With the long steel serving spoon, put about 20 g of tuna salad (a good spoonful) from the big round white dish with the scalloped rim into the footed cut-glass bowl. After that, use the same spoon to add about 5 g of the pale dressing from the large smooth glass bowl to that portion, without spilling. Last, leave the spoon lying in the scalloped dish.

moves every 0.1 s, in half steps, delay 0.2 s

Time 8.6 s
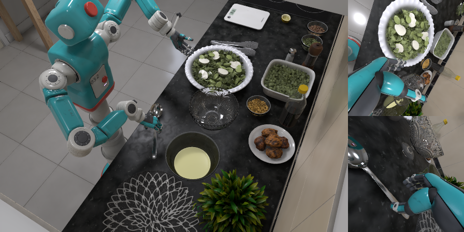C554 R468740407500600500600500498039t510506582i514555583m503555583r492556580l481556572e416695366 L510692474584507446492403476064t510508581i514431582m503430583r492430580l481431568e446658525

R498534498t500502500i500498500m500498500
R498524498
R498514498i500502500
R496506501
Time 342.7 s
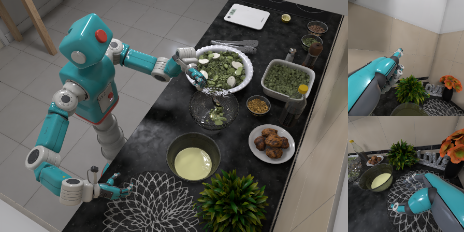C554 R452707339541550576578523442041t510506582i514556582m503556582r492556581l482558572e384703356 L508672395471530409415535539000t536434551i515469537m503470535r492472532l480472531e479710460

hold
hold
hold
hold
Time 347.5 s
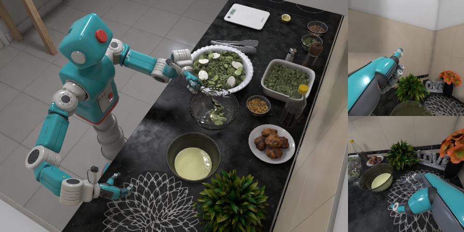C554 R452707339541550576578523442041t510506582i514556582m503556582r492556581l482558572e384703356 L502674393472538412419540543000t536434551i515469537m503470535r492472532l480472531e478711459

L441534483520508471500
L444538486520508469500
L447544492520508469500
L452548497520510469500
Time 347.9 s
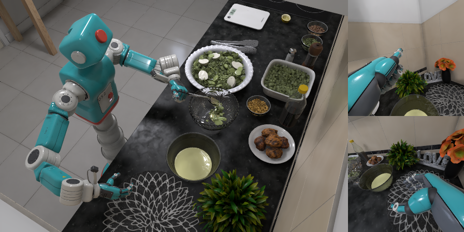C554 R452707339541550576578523442041t510506582i514556582m503556582r492556581l482558572e384704356 L491681388477555419431549553000t536434551i515469537m503470535r492472532l480472531e478713460

L455550502519510467500
L461552507519510467500
L463556510517510467500
L469558515517512467500
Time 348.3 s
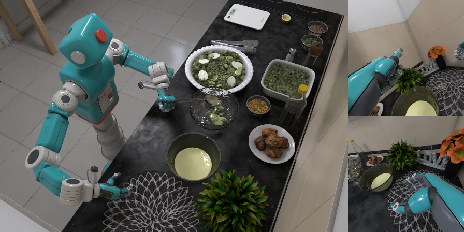C554 R452707339541550576578523442041t510506582i514556582m503556582r492556581l482558572e384704356 L481692387487569429447556564000t536434551i515469537m503470535r492472532l480472531e477717461

L473558516517512467500
L474558514515512468500
L474554510514514470500
L471548500511516475500
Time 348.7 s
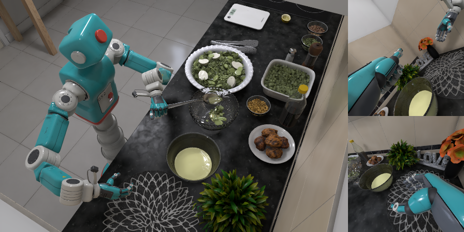C554 R452707339541550576578523442041t510506582i514556582m503556582r492556581l482558572e384704356 L476705390499579439466557574000t536434551i515469537m503470535r492472532l480472531e477721465

L469542491509520477500
L464534477506522482500
L460526468505526487500
L459522462504528489500
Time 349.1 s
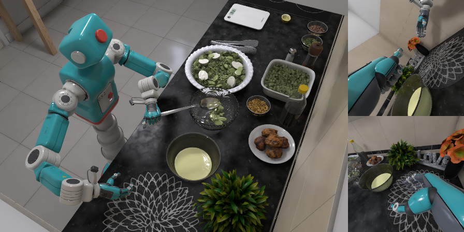C554 R452707339541550576578523442041t510506582i514556582m503556582r492556581l482558572e384704356 L470715389506583444486556581000t536434551i515469537m503470535r492472532l480472531e475725468

L460520460502528489500
L462520461500528490500
L467522464500528490500e498484472
L475530473500526492500e502484481
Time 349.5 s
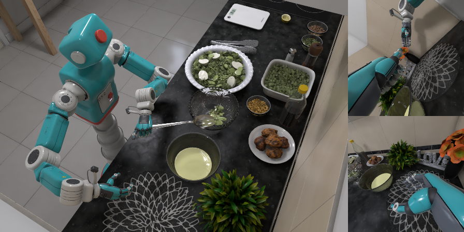C554 R452707339541550576578523442041t510506582i514556582m503556582r492556581l482558572e384704356 L462720380502583445506555583000t536434551i515469537m503470535r492472532l480472531e474725462

L484540483501524494500
L495550495501520494500
L501554506499518496500
L505552513499514496500
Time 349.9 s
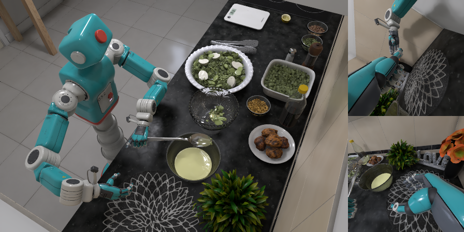C554 R452707339541550576578523442041t510506582i514556582m503556582r492556581l482558572e384704356 L457728374496584445524554581000t536434551i515469537m503470535r492472532l480472531e473723458

L506544515500510498500
L505532513500506498500
L502520510500504498500
L500510508
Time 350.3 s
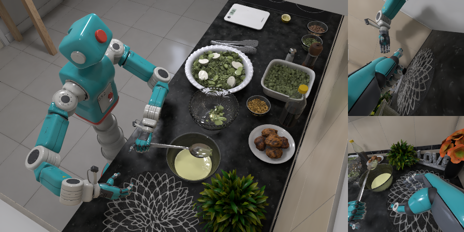C554 R452707339541550576578523442041t510506582i514556582m503556582r492556581l482558572e384704356 L459738376492584446532554578000t536434551i515469537m503470535r492472532l480472531e473726461

hold
hold
hold
hold
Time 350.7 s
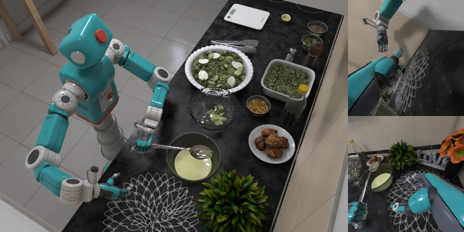C554 R452707339541550576578523442041t510506582i514556582m503556582r492556581l482558572e384704356 L459740377492584446533554578000t536434551i515469537m503470535r492472532l480472531e473726462

hold
L498496502
hold
hold
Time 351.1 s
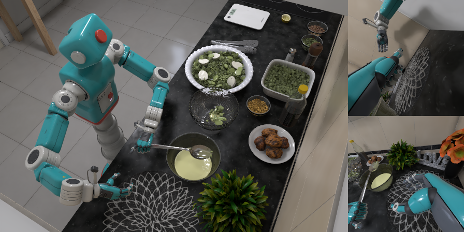C554 R452707339541550576578523442041t510506582i514556582m503556582r492556581l482558572e384704356 L459740377492584446533554578000t536434551i515469537m503470535r492472532l480472531e473726462

hold
hold
hold
hold
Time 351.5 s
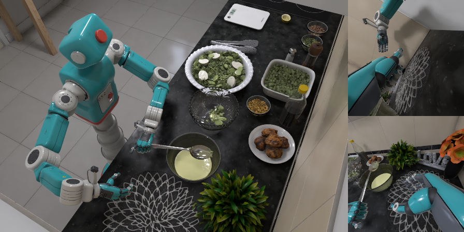C554 R452707339541550576578523442041t510506582i514556582m503556582r492556581l482558572e384704356 L459740377492584446533554578000t536434551i515469537m503470535r492472532l480472531e473726462

hold
hold
hold
hold
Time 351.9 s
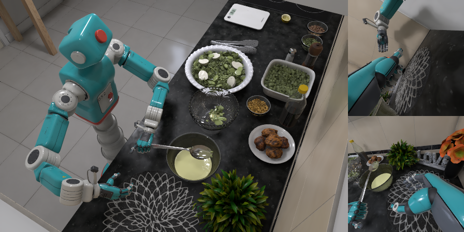C554 R452707339541550576578523442041t510506582i514556582m503556582r492556581l482558572e384704356 L459740377492584446533554578000t536434551i515469537m503470535r492472532l480472531e473726462

hold
hold
hold
hold
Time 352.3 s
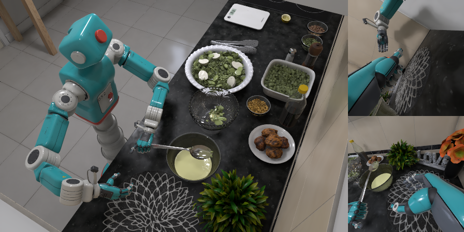C554 R452707339541550576578523442041t510506582i514556582m503556582r492556581l482558572e384704356 L459740377492584446533554578000t536434551i515469537m503470535r492472532l480472531e473726462

hold
hold
hold
hold
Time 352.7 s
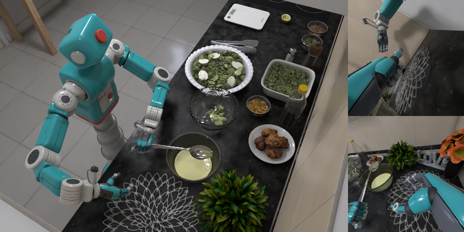C554 R452707339541550576578523442041t510506582i514556582m503556582r492556581l482558572e384704356 L459740377492584446533554578000t536434551i515469537m503470535r492472532l480472531e473726462

hold
hold
hold
hold
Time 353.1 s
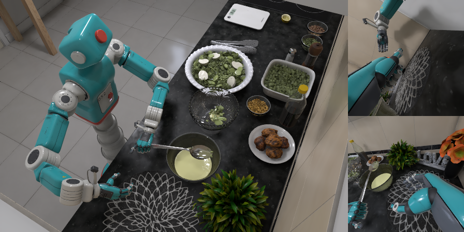C554 R452707339541550576578523442041t510506582i514556582m503556582r492556581l482558572e384704356 L459740377492584446533554578000t536434551i515469537m503470535r492472532l480472531e473726462

hold
hold
hold
hold
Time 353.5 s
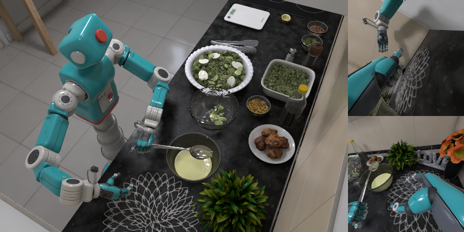C554 R452707339541550576578523442041t510506582i514556582m503556582r492556581l482558572e384704356 L459740377492584446533554578000t536434551i515469537m503470535r492472532l480472531e473726462

hold
hold
hold
hold
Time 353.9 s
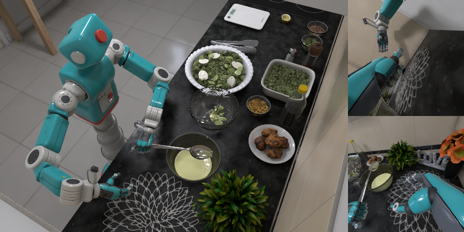C554 R452707339541550576578523442041t510506582i514556582m503556582r492556581l482558572e384704356 L459740377492584446533554578000t536434551i515469537m503470535r492472532l480472531e473726462

hold
hold
hold
hold
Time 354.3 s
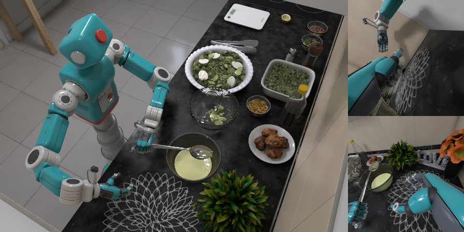C554 R452707339541550576578523442041t510506582i514556582m503556582r492556581l482558572e384704356 L459740377492584446533554578000t536434551i515469537m503470535r492472532l480472531e473726462

hold
hold
hold
hold
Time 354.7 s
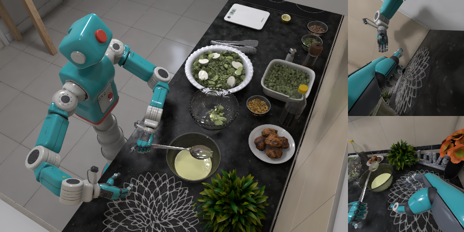C554 R452707339541550576578523442041t510506582i514556582m503556582r492556581l482558572e384704356 L459740377492584446533554578000t536434551i515469537m503470535r492472532l480472531e473726462

hold
hold
hold
hold
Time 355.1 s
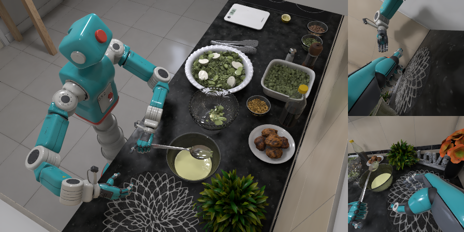C554 R452707339541550576578523442041t510506582i514556582m503556582r492556581l482558572e384704356 L459740377492584446533554578000t536434551i515469537m503470535r492472532l480472531e473726462

hold
hold
hold
hold
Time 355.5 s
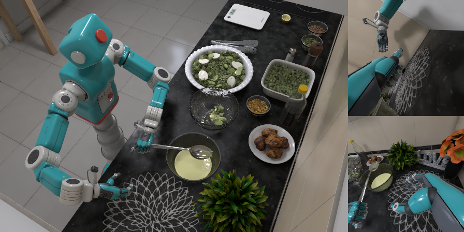C554 R452707339541550576578523442041t510506582i514556582m503556582r492556581l482558572e384704356 L459740377492584446533554578000t536434551i515469537m503470535r492472532l480472531e473726462

hold
hold
hold
hold
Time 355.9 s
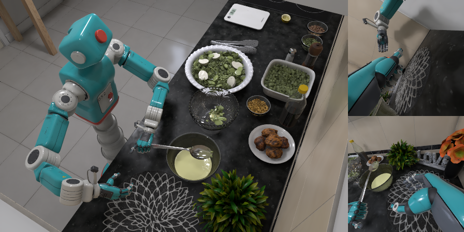C554 R452707339541550576578523442041t510506582i514556582m503556582r492556581l482558572e384704356 L459740377492584446533554578000t536434551i515469537m503470535r492472532l480472531e473726462

hold
hold
hold
hold
